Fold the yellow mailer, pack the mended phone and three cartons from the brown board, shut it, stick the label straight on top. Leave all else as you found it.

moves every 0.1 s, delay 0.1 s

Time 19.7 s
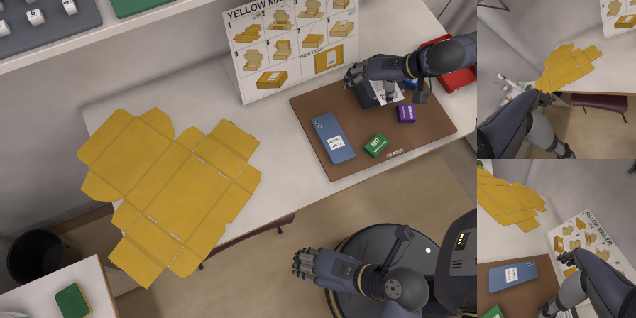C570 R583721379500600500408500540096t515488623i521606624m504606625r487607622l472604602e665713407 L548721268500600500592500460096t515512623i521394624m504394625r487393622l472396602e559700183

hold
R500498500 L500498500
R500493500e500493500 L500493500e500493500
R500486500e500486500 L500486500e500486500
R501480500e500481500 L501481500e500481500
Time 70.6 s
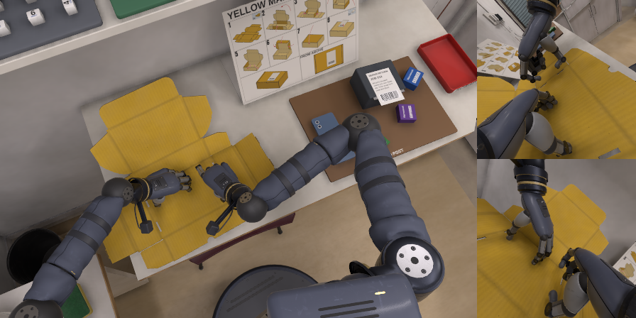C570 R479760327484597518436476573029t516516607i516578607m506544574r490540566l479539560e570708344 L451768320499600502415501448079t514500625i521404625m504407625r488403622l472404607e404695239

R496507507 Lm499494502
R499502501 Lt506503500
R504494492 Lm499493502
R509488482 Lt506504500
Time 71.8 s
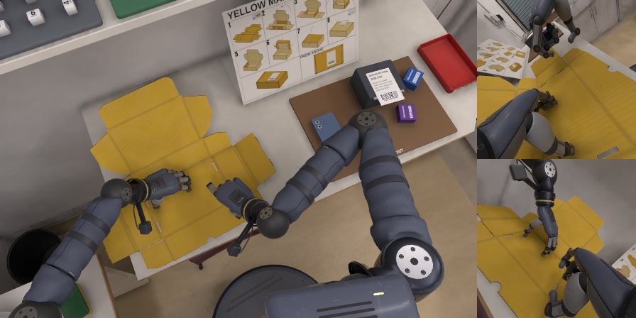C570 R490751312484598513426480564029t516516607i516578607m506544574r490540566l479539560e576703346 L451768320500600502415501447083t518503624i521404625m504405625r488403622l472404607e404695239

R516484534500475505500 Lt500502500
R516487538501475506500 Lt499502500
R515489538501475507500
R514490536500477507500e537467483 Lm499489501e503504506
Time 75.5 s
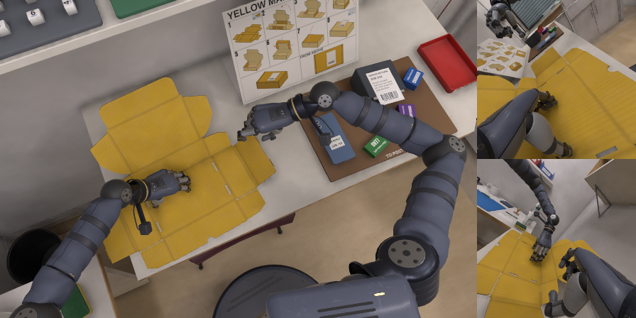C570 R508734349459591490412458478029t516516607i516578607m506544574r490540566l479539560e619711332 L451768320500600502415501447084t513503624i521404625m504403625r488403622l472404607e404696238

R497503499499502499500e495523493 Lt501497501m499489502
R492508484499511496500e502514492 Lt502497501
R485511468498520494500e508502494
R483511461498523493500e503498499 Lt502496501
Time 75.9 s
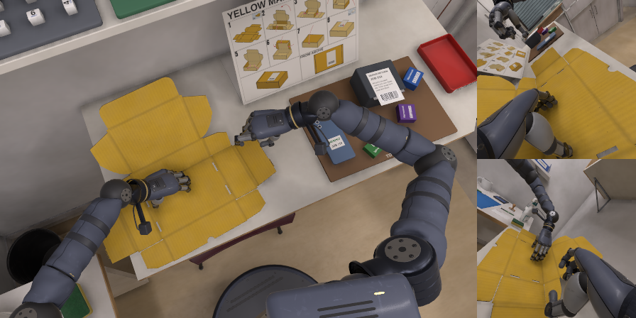C570 R506736344462592493408462489029t516516607i516578607m506544574r490540566l479539560e618720330 L451768320500600502415502447084t514504624i521404625m504404625r488403622l472404607e404696238

R483511461498523494500e491508501
R482512462499523494500e476523502 Lm499489501
R481512462499525493500
R481511463498526493500
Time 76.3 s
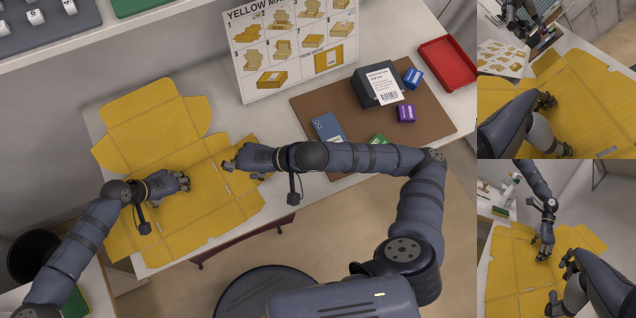C570 R499741326471596504407471521029t516516607i516578607m506544574r490540566l479539560e614724329 L451768320500600503415502447084t514503625i521404625m504404626r488403622l472404607e404696238

R481511463498526494500 Lt503496500
R481514464498524493500e426530495
R481517466498522493500e426523491
R483521474499516494500e446518487 Lt503496501
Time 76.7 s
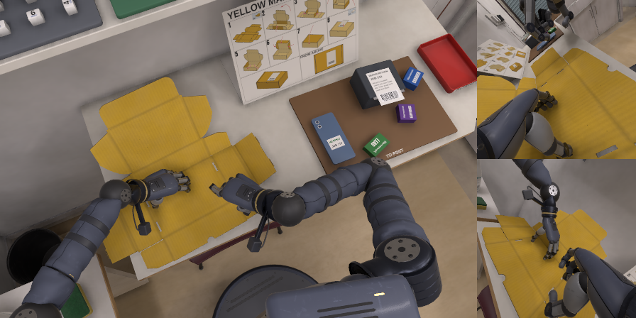C570 R492746309482598509419480555029t516516607i516578607m506544574r490540566l479539560e587739328 L450768320500600503415502447084t514503624i521404625m504403626r488403622l472404607e404696238

R486526483498509495500e470514486
R489530490498504496500 Lm498490500
R491530494498501496500 Lt503496501m498491500
R490529494497501497500
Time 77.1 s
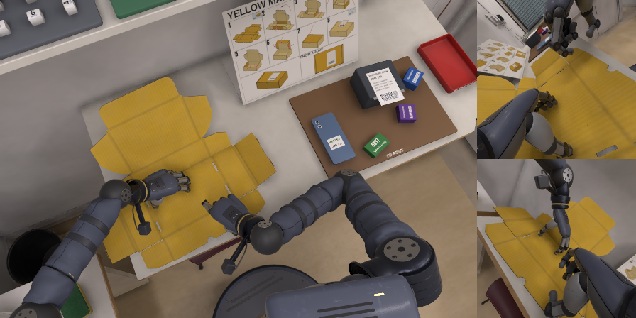C570 R487757300489599509426486566029t516516607i516578607m506544574r490540566l479539560e571746322 L451768320500600503415501447084t514503624i521404625m504403625r488403622l472404607e404696238

R490529494497501498500 Lt504495501
R490529494498501498500
R491528494498501498500
R493520499 Lm498491502
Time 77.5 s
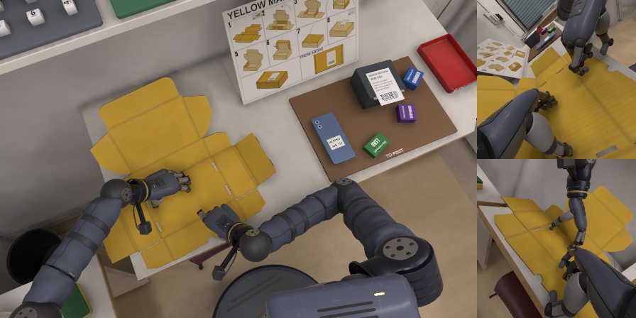C570 R483769296493600506426491567029t516516607i516578607m506544574r490540566l479539560e570751317 L451768320500600502415501447084t514503624i521404625m504403625r488403622l472404607e404696239

R496511504e500499501
R496505508 Lt505494501
R496504510 Lm499491502
R495504511500500499500
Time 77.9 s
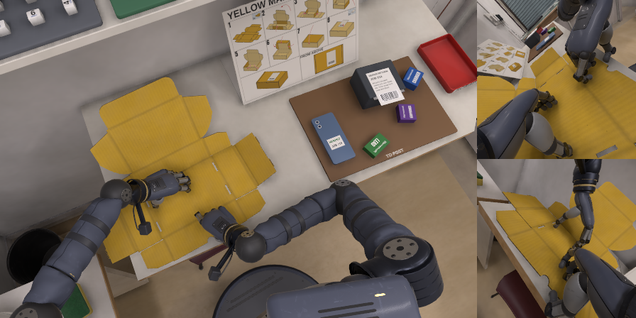C570 R481772297493600505427492567030t516516607i516578607m506544574r490540566l479539560e570751316 L451768319500600502415501447084t514503624i521404625m504403625r488403622l472404607e404696238

R496504511
R496504510
R496503509500500500500t499503499
R496500509498500498500t498504499 Lm500492501
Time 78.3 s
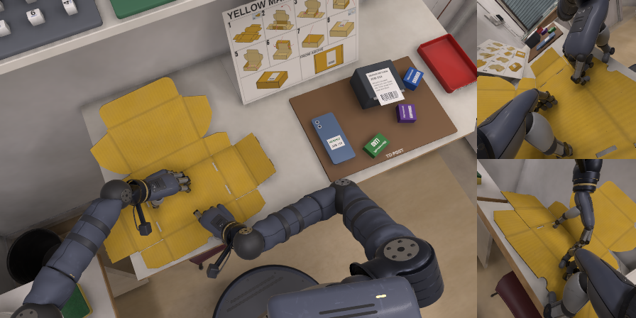C570 R480772298495600505426493567032t517513608i516578607m506544574r490540566l479539560e569751317 L451768319500600503415501447084t514503624i521404625m503403625r488403622l472404607e404696238

R496496509497501497500 Lt506494501
R495490511495501495500t497505498
R494486512493500493500t497506497
R492484514492500492500t497507496
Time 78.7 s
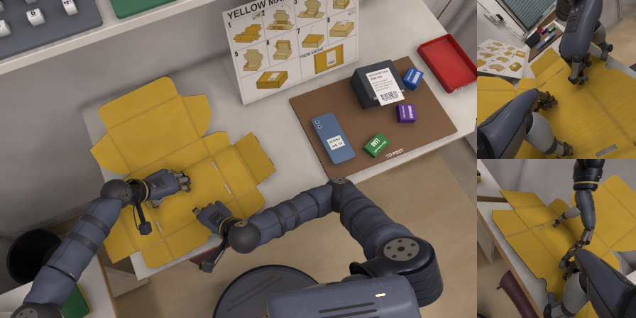C570 R480770299501600498426502567033t517513609i516578607m506544574r490540566l479539560e566750318 L451768320500600503415501447083t515502624i521404625m503403625r488403622l472404607e404696238

R490483517492500491500e478482513
R488484520491501490500t498508495e478479514 Lm501493502
R489486522491501491500 Lm502493502
R504488516501506500500t498509494
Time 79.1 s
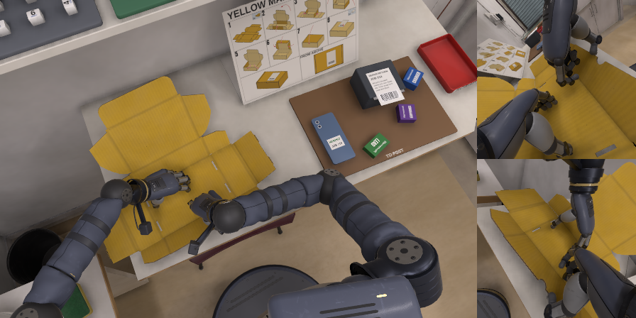C570 R478762302515598486428521566033t516513609i516578607m506544574r490540566l479539560e558744322 L451768320499600503415501447083t515502625i521404625m502403625r488403622l472404607e404696239

R523491506512511511500t497508495
R532507495518508517500 Lm502494501
R529522487520503518500t498500499 Lt503496500
R521526490516500515500t501495502 Lt502496500
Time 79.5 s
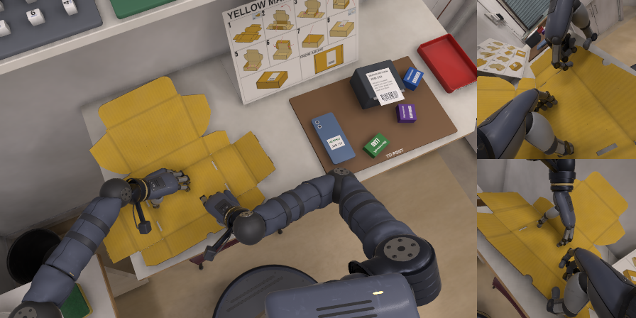C570 R487763303497600503434496575023t514523604i516578607m506544574r490540566l479539560e566745322 L450768320500600502415501447083t517502625i521404625m504403625r488403622l472404607e404695239

R512522500511499511500t502494503e534505496
R503516512506500505500t502495502e521498503 Lt502496501m502495502
R496508520502500501500e510494506 Lt501496501
R494495521e502492509
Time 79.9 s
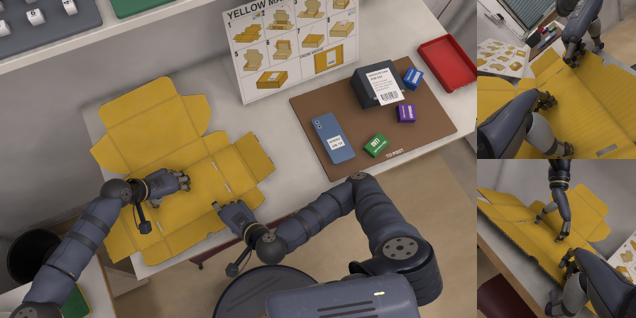C570 R490770305484597518436476573029t516517607i516578607m506544574r490540566l479539560e581748321 L450768320500600502415501447083t517502624i521404625m504403625r488403622l472404607e404696239

R494484518e496491510
R492479517e493490511 Lt500496501
R490479519e492489510 Lm501495502
R488483522e493489510 Lt500496501
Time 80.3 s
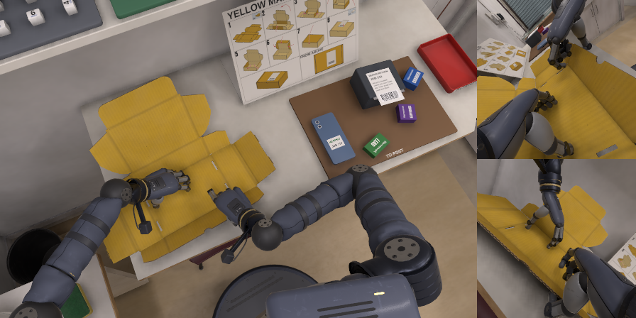C570 R487763312484597518435476572030t517515607i516578607m506544574r490540566l479539560e580744325 L451768320500600502416501446083t517502625i521404625m504403625r488403622l472404607e404696238

R487487525t499501499e494489510 Lt499496500
R486493528t498502499e496491509
R484499529e497492507
R486505528 Lm502496501
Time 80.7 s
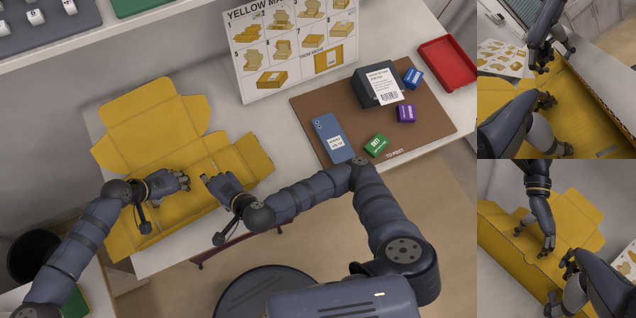C570 R482759321484597518435476573031t517515608i516578607m506544574r490540566l479539560e577740329 L451768320500600503416501446083t516502624i521404625m503403625r488403622l472404607e404696238

R487509525 Lt499496501
R490511520t498503498 Lm503496501
R493511515
R495509510t498502499 Lm503496502
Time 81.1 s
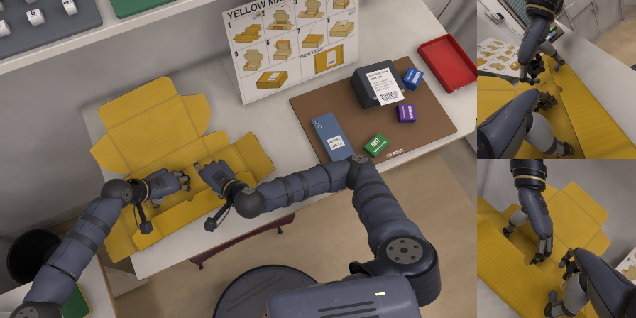C570 R478762329484597517435477573030t516515607i516578607m506544574r490540566l479539560e576738330 L451768320499600502416501446083t516502624i521404625m503403625r488403622l472404607e404695239

R497507508
R501501500 Lm504497502
R507493490
R512492480t499502499e502502499
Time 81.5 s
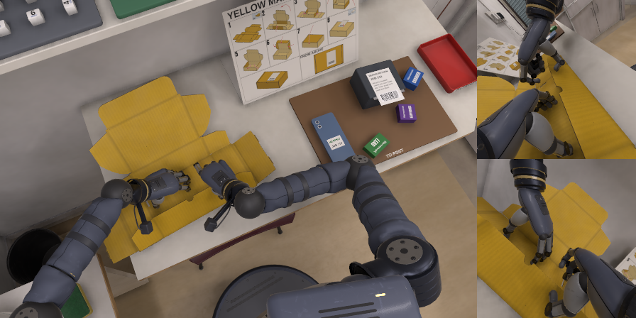C570 R478761328484597518435476573029t515517607i516578607m506544574r490540566l479539560e576739329 L451768320499600502416501446083t516502625i521404625m504403625r488403622l472404607e404695239

R515495474e503504497 Lt498496500
R515501473500500500500e503507494 Lt497496500
R514503475500499500500t500499500e504507494
R515487484498492498500t501498500e510495505
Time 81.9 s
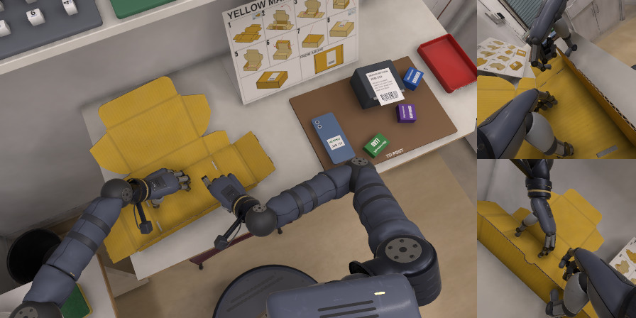C570 R485759316483597518436475572027t515518606i516578607m506544574r490540566l479539560e577740328 L451768320500600502416501446084t516503624i521404625m504403625r488403622l472404607e404695239

R517469495496483496500t501498501 Lm502497502
R517468511497477498500 Lt497496500
R517476525498475502500 Lt496496501m502498503
R517483533500475505500
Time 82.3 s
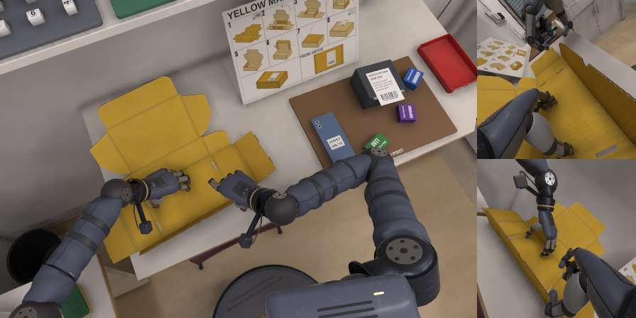C570 R492748316482598511418479554029t516516607i516578607m506544574r490540566l479539560e586733333 L451768320500600502416501446084t516502624i521404625m504403625r488403622l472404607e404695239

R517487537501475506500
R516488538500475507500
R515488539500476507500
R513489538501478507500 Lt496496500
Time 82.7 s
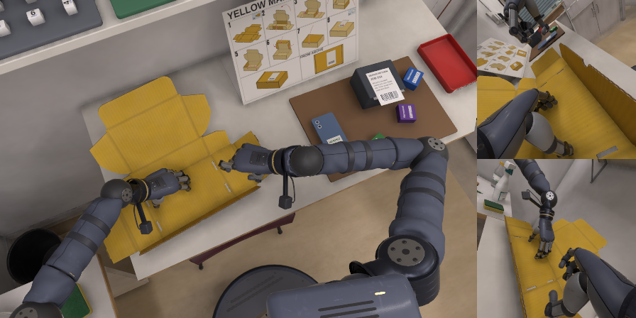C570 R499741330472596503406472520029t516516607i516578607m506544574r490540566l479539560e612717334 L451768320500600503416501446083t516503625i521404625m504404626r488403622l472404607e404696238

R512490536501480507500 Lm503497502
R512490536500481507500
R513490537500479507500e496510499 Lt495495500
R511491531501480506500
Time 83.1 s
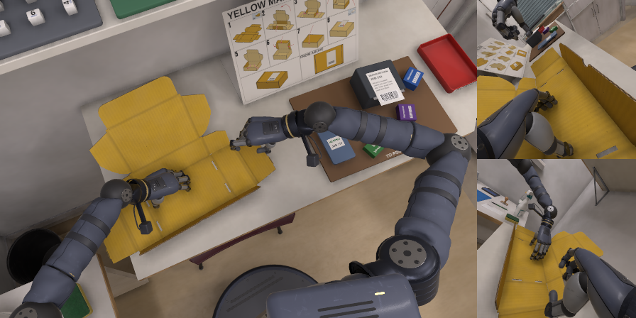C570 R505736345463593494408462491029t516516607i516578607m506544574r490540566l479539560e620709332 L451768320500600503416502446083t516503624i521404625m504404626r488403622l472404607e404696238

R505496516500489504500
R500500506500497501500
Lm503497501
hold
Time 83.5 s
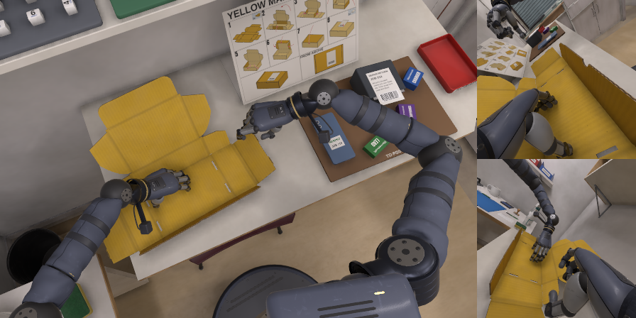C570 R507734351459591489412458477029t516516607i516578607m506544574r490540566l479539560e618713332 L451768320500600503416502446083t515502624i521404625m504404626r488403622l472404607e404696238

R498501502500500500500t502501500i499501501 Lm503498501
Rt521510504i499514506m499500511r500499503
Rt544531499i502535507m498521541r499503524l500499509
Rt550551486i505554494m497570548r495537552l494515536
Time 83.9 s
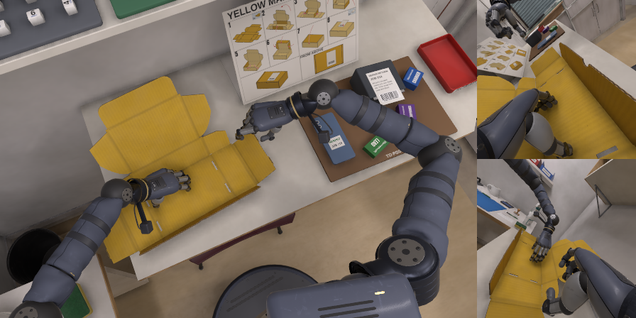C570 R507734351459591489412458477029t528521610i515587612m506543581r490539568l479539560e618713332 L451768320500600502416501446083t515502624i521404625m504404625r488403622l472404607e404695239

Rt532563471i510545487m499603518r493590538l483555541
Rt500560466m500584490r494596508l478580516 Lm502498502
Rt485540477i506509492m501540480l485564493
Rt489517489i502502498m500508493l496527487
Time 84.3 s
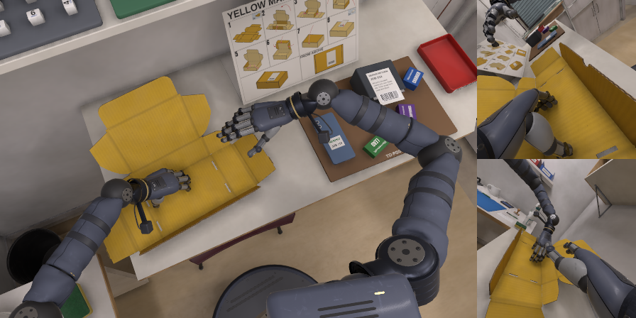C570 R507734351459591489412458477034t569592580i525638602m504644611r483629611l460603600e618713333 L451768320500600502416501446083t515502624i521404625m504404625r488403622l472404607e404695239

Rt494499502i496485513m500485509r500499501l501505496 Lm503498503
R499502502t495481512i491453527m499444518r501466516l502487508
Rt485467514i492423524m501407491r505418504l509451511
Rt473457505i496426510m502418458r506412468l517426485
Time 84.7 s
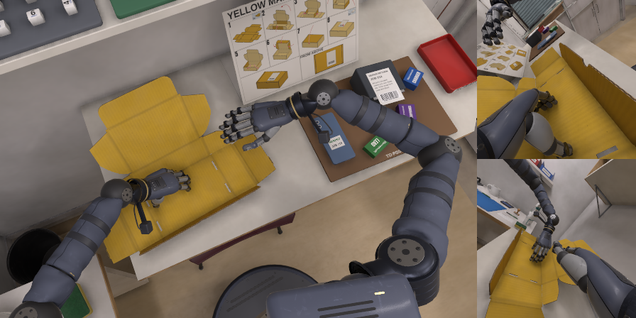C570 R507734351459591489412458477004t555591584i519611622m504610625r484617616l460609597e618713332 L451768320500600502416501446083t515502624i521404625m504404625r488403622l472404607e404695238

Rt470462494i501452498m502455454r505441451l515440461
Rt479474494i501481496m501489474 Lt497495501
Rt489487496i500494498m501498493l504496482 Lt497494501
Rt493495498i500499500m500499495r501499493l501499494
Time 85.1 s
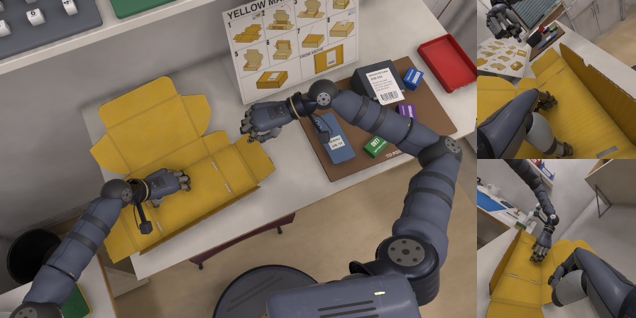C570 R507734351459591489412458477000t527547582i517550625m506544579r490540572l477538564e618713332 L451768320500600502416501446083t515502624i521404625m504404625r488403622l472404607e404695238

R495505509499499501500t497499499r500500495l500500496
R485514525499497503500l500501497
R476523539498496505500t498499499
R472526544498496505500
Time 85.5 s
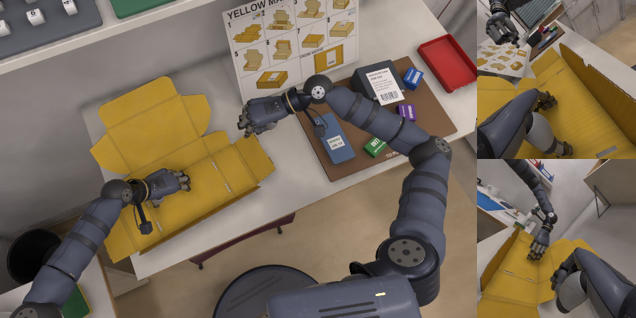C570 R503738357457589487414455475000t522545581i517548625m506543574r490540567l478539560e613716334 L451768320500600503416501446083t515502625i521404625m504404626r488403622l472404607e404695238

R473526544498496505500 Lt497495500
R474526543499496505500
R476528535499497505500
R482532521e463504503
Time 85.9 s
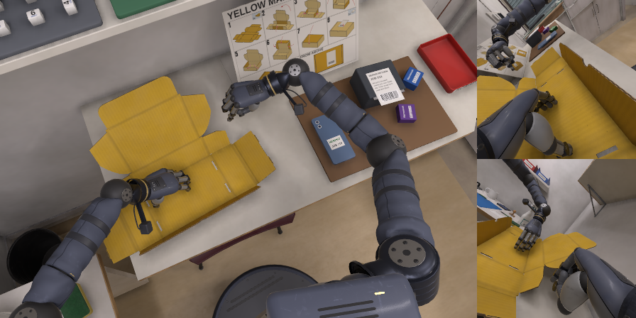C570 R491749375450585481420447471000t521544580i517548625m506543574r490540567l478539560e590723338 L451768320500600503416501446083t515502624i521404625m504404626r488403622l472404607e404695238

R486532507500499501500e478505499 Lm502499501
R484523496
R487513484
R503505468
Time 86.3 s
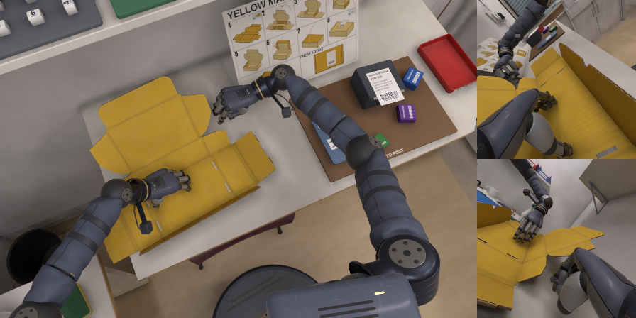C570 R484759375449584480422445470000t521544580i517548625m506543574r490540567l478539560e578726338 L451768320500600502416501446083t515502624i521404625m504404625r488403622l472404607e404696238

R518502459500501499500
R519501464
R512504471500501500500i500499500e532503490 Lt498494501
R505504476500504500500 Lm503499503
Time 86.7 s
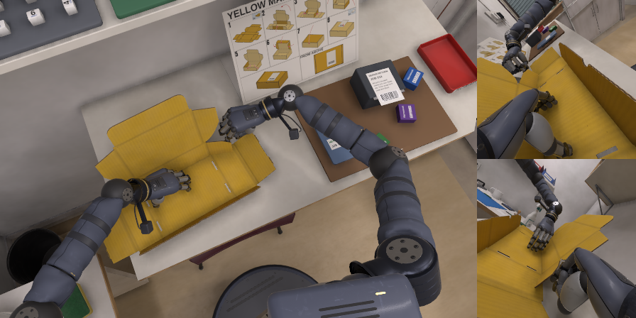C570 R491760359449584481421446471000t521544580i517549625m506543574r490540567l478539560e594731333 L451768320500600502416501446083t514503624i521405625m504404625r488403622l472404607e404696239

R500501478499507500500 Lt498493501
R493496481499509500500
R486492485499509500500
R481490490500510500500
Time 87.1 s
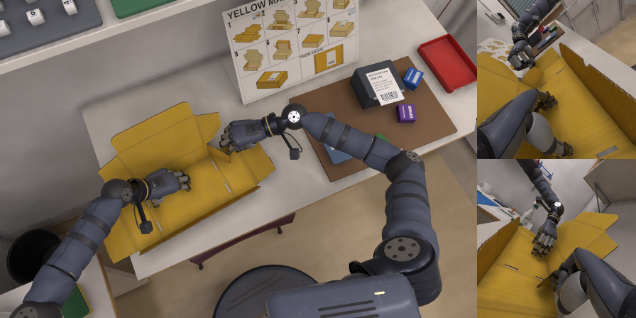C570 R490759350448584487418446480000t521544580i518546624m506543574r490540567l478539560e604731330 L451768320500600502416501446083t515502624i521405625m504404625r488403622l472404607e404695238

R477491492500511500500i499502501
R475496493500510500500
R475502493501509500500i499503501e489492509
R475507494503508500500e487494508 Lt498493501
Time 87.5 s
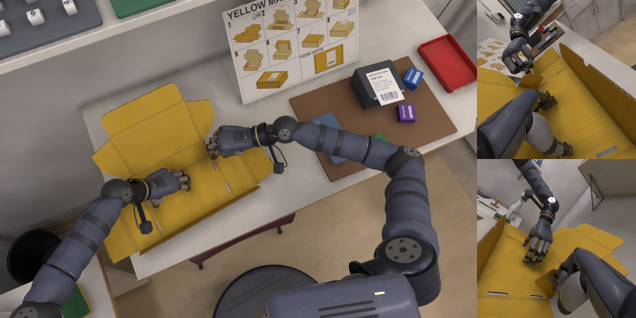C570 R480756346447584495416446493000t521544580i517547624m506543574r490540567l478539560e603729332 L451768320500600502416501446083t515502624i521405625m504404625r488403622l472404607e404696238

R476510496505507501500e484500505
R477512499507504501500
R479513503508501500500
R482513506507500500500
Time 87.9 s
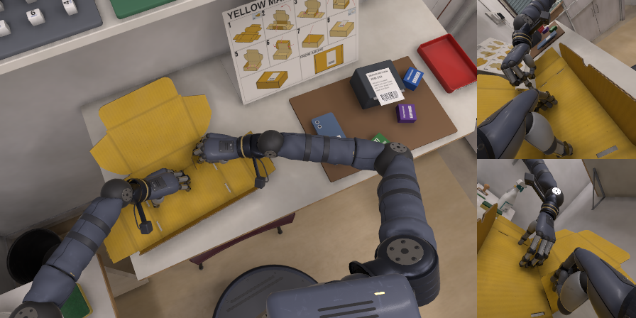C570 R470759344445584507416446494000t521544580i517548625m506543574r490540567l478539560e596728334 L451768320500600502416501446083t515502625i521405625m504404625r488403622l472404607e404695238

R487510507505500500500
R493507506 Lt498494500
R501500503500500500500
R515490499496498500500
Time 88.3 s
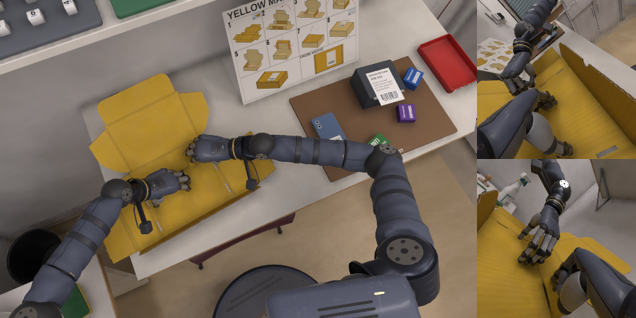C570 R466762346445583512416446491000t521544580i517549625m506543574r490540567l478539560e591731334 L451768320500600502416501446083t515502624i521405625m504404625r488403622l472404607e404695238

R526481500491496499500i500499500e525481505
R530478508489494499500e524489500 Lt498494501
R528476515490492498500e518495497
R524473518494488496500e508491502
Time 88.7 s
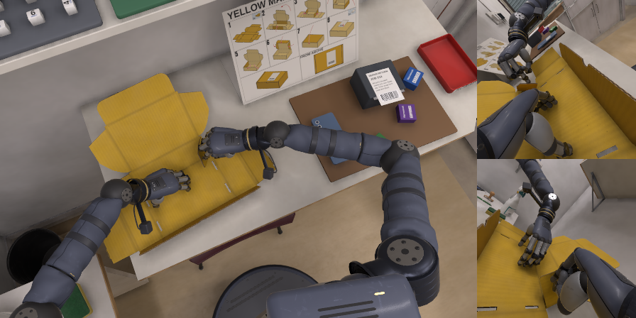C570 R477754347446584499416446492000t521544580i517548625m506543574r490540567l478539560e599726335 L451768320500600503416501446083t515502624i521405625m504404625r488403622l472404607e404696238

R523472512499485495500 Lm502499502
R528481493503485496500
R534493477505487497500 Lt499493501
R536498470505488497500
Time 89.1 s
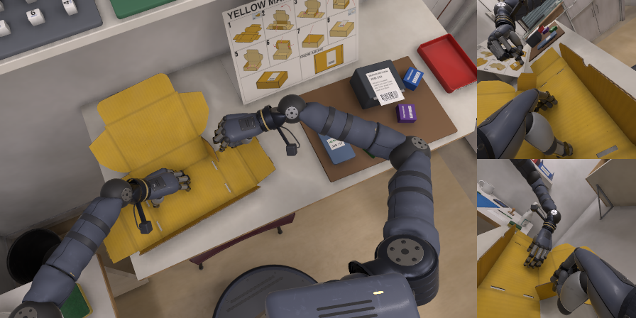C570 R490744346453587489416452474000t521544580i517548625m506543574r490540567l478539560e604721335 L451768320500600502416501446083t515502624i521405625m504404625r488403622l472404607e404695238

R535498468505489497500
R533500466505490498500e533485488
R531502465506492500500
R529506464506494501500
